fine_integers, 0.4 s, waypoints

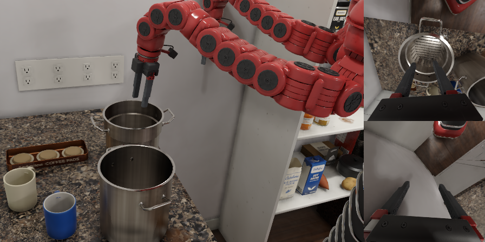R 666 -315 219, 0 0 -100, 0 100 0, 80. L 708 214 242, 13 0 -99, -84 53 -11, 46. Camera 235 1159 778, 29 -82 -50, -92 -38 10
66635,-31508,21857,-1,-31392,13,8000,70778,21368,24179,-14639,26492,-914,4600

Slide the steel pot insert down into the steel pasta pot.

66576,-31508,21801,-3,-31404,7,8000,72699,25277,23980,-21969,19645,-2903,4600
